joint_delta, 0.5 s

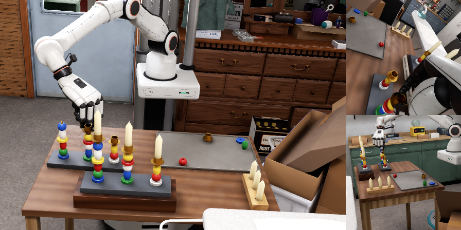R joints 40 49 60 8 97 -139, 641 -315 169, 0 2 -100, 51 86 2, 9, tips 19 44 176, 23 87 179, 10 63 99, -14 59 88, -31 58 79. Torso joints 536. Camera 1935 -219 874, -88 14 -45, 12 99 8

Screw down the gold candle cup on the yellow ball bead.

R500499501500498501505t491498499i510501499m500500500r500500500l501500500
